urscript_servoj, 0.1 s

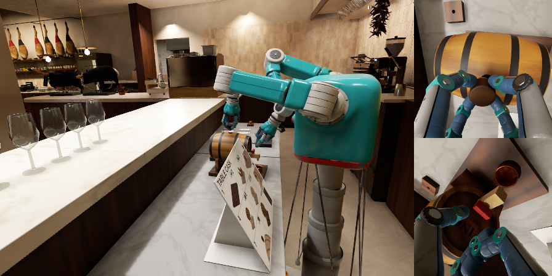R joints 117 23 -117 135 -130 63 -130, 340 -67 174, 53 8 -85, -17 99 -2, 50, tips 0 -32 123, -17 0 79, 0 32 123, 10 0 102. L joints 102 22 -86 78 97 -71 136, 487 -43 257, 17 -12 -98, -51 -86 2, 24, tips 0 18 122, 19 0 121, 0 -20 122, -19 0 122. Torso joints 505. Base. Camera -48 1062 555, 50 -82 -28, -86 -51 -4
servoj([2.0435, 0.4074, -2.0421, 2.3603, -2.2683, 1.1076, -2.2707]) # right
rq_move(153) # right
set_thumb([0.000, -0.032, 0.123]) # right
set_index([-0.017, 0.000, 0.079]) # right
set_middle([0.000, 0.032, 0.123]) # right
set_ring([0.010, 0.000, 0.102]) # right
servoj([1.7855, 0.3780, -1.5014, 1.3640, 1.6960, -1.2465, 2.3746]) # left
rq_move(206) # left
set_thumb([0.000, 0.018, 0.122]) # left
set_index([0.019, 0.000, 0.121]) # left
set_middle([0.000, -0.020, 0.122]) # left
set_ring([-0.019, 0.000, 0.122]) # left
set_torso([0.505])
set_base([0.000, 0.000, 0.0000])

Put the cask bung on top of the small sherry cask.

rq_move(154) # right
set_index([-0.017, 0.000, 0.080]) # right
set_middle([0.000, 0.032, 0.124]) # right
set_ring([0.013, 0.000, 0.098]) # right
servoj([1.7849, 0.3789, -1.5015, 1.3683, 1.6952, -1.2463, 2.3785]) # left
rq_move(236) # left
set_thumb([0.000, -0.009, 0.103]) # left
set_index([-0.016, 0.001, 0.095]) # left
set_middle([0.000, 0.017, 0.094]) # left
set_ring([0.017, 0.001, 0.094]) # left
set_base([0.000, 0.000, 0.0001])
